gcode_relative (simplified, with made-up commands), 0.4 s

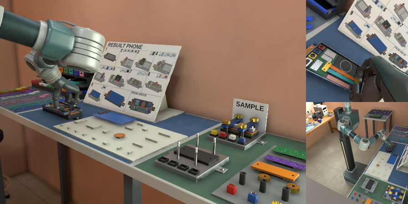R 514 72 28, -3 3 -100, 100 -6 -4, 8, tips 18 30 106, 18 63 108, 6 45 65, -10 42 59, -21 41 53. Base. Camera -48 -876 332, 72 65 -25, 68 -74 1

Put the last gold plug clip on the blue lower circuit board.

G91 G1 X-0.6 Y0.2 Z-3.5 A0.0 B0.0 C0.0 S4.5
